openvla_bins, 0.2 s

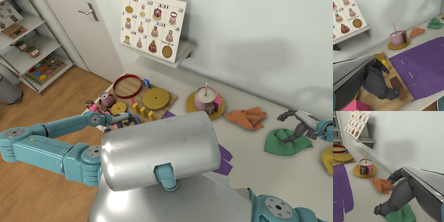R 452 70 730, -31 47 83, 15 -83 53, 81, tips 15 -2 124, 21 95 126, 4 95 125. L -187 93 1003, 40 67 63, -57 72 -40, 35, tips 15 -12 124, 15 -81 125, 6 -44 74. Base. Camera 990, -12 -55 -83

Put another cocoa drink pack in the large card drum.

128 128 128 128 128 128 218 128 128 128 128 128 128 128 128 128 128 130 130 128 128 128 94 128 128 128 128 128 128 128 128 128 128 128 128
